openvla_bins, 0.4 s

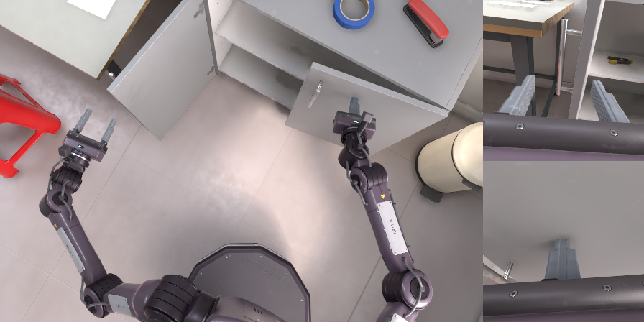R 337 -175 1249, 17 -77 61, 98 20 -3, 0. L -420 -129 1247, 38 -89 26, 92 38 -5, 70. Camera 1913, 0 -14 -99

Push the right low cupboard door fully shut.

138 104 131 127 130 145 0 128 128 128 128 128 128 163
